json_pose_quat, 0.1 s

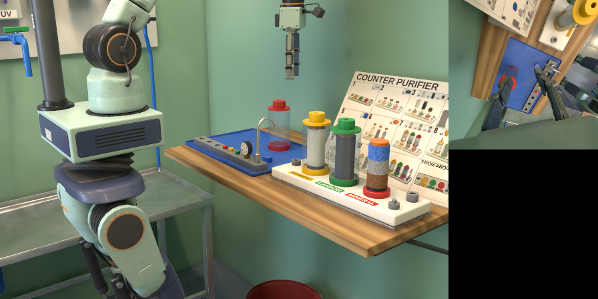R 584 0 275, -1 -1 -100, -80 -60 1, 56. Base. Camera -385 -1095 479, 52 80 -29, 83 -56 -3
{"arm": {"position": [0.584, 0.000, 0.275], "rotation": [0.005, 0.893, -0.450, -0.002], "gripper": 0.056}, "base": [0.000, 0.000, 0.000]}

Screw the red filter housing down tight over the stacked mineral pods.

{"arm": {"position": [0.600, 0.050, 0.257], "rotation": [0.001, 0.965, -0.264, -0.002]}}
